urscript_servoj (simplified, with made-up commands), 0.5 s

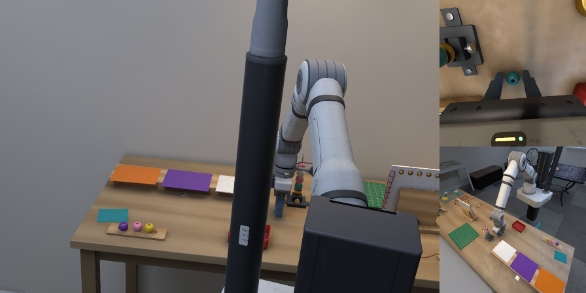R joints -17 52 87 0 41 -83, 645 182 816, 1 0 -100, -98 -19 -1, 36. Torso joints 509. Camera -706 45 1588, 89 22 -40, 27 -96 7
servoj([-0.3028, 0.9146, 1.5109, -0.0025, 0.7108, -1.4552])
rq_move(171)
set_torso([0.509])

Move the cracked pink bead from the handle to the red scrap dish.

servoj([-0.3013, 0.8491, 1.5210, -0.0022, 0.7653, -1.4570])
rq_move(165)
